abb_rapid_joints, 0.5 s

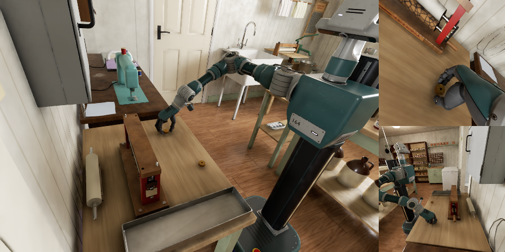R joints 87 89 -112 103 -114 30 -152, 476 -437 758, 0 0 -100, 100 0 0, 35, tips 15 22 124, 24 71 125, 6 72 125, -10 42 57, -22 41 52. Torso joints 599. Base. Camera 765 343 1339, -40 -74 -55, -90 42 10
MoveAbsJ [86.9,88.9,-112.2,102.6,-113.8,30.4,-152.4], vmax, fine, tool0;
g_MoveTo 35.0;
Set_thumb [15.4,21.7,124.5];
Set_index [24.3,71.2,125.2];
Set_middle [6.3,72.3,125.2];
Set_ring [-9.8,42.4,56.9];
Set_little [-22.0,41.2,52.3];
Set_torso [599.2];
Set_base [0.0,0.0,0.0];

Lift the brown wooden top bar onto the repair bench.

MoveAbsJ [90.6,90.4,-106.0,106.2,-109.6,40.3,-155.2], vmax, fine, tool0;
g_MoveTo 67.5;
Set_thumb [15.3,3.9,124.5];
Set_index [23.6,90.4,125.3];
Set_middle [6.3,89.6,125.2];
Set_ring [-9.8,39.2,64.7];
Set_little [-21.3,39.8,59.2];
Set_base [0.1,-0.2,0.0];
